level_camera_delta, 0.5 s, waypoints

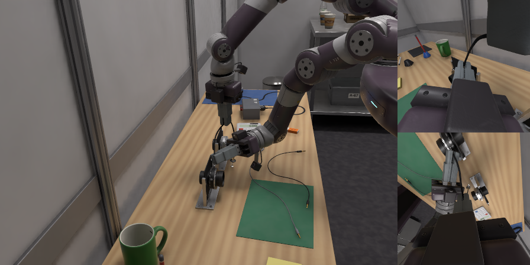R 59 424 964, 5 100 9, -83 -1 55, 3. L 26 511 891, -85 11 -52, -46 32 83, 6. Base. Camera 632, -2 43 90, 100 5 0

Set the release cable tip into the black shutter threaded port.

R501503500500500500497 L500502498498500500494 B501500500
